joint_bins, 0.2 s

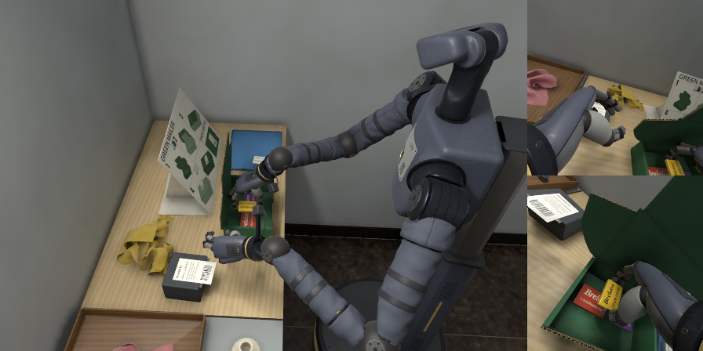R joints 36 8 -48 92 10 -81 38, 564 7 908, -1 0 -100, 98 20 -1, 55, tips 16 12 124, 23 82 126, 6 82 125, -10 43 56, -22 42 51. L joints 12 43 -21 113 26 -44 89, 584 212 996, 42 -69 -59, -85 -52 0, 30, tips 15 -25 124, 23 -69 125, 7 -69 125, -10 -41 66, -21 -39 59. Torso joints 775. Base. Camera 296 906 1949, 17 -70 -69, -97 -24 1

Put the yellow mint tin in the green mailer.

128 128 128 128 128 128 128 107 127 128 128 128 128 128 128 128 128 128 128 128 128 128 128 128 128 128 128 128 128 128 80 128 128 128 128 128 128 128 128 128 128 128 128 128 128 128 128 128 128 128
